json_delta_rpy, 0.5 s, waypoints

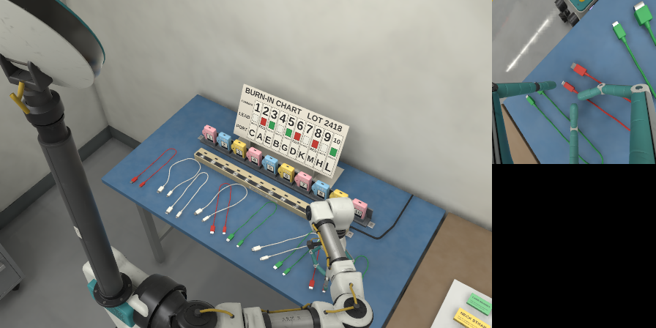R 527 -314 791, -32 -12 -94, 88 32 -34, 36, tips 0 -45 182, 12 7 168, -13 7 168. Base. Camera -230 -603 2300, 51 41 -75, 58 -81 -4

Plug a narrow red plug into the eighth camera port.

{"arm": {"position": {"x": -13.2, "y": -2.1, "z": -32.0}, "rotation": {"roll": -0.1, "pitch": -0.4, "yaw": 0.1}, "grip": 0.24, "thumb": {"thumb_x": 0.0, "thumb_y": -7.4, "thumb_z": 4.0}, "index": {"index_x": 0.2, "index_y": 0.4, "index_z": -0.3}, "middle": {"middle_x": 0.3, "middle_y": -0.7, "middle_z": -0.2}}, "base": {"forward": 0.0, "left": 0.2, "turn_left": 0.0}}
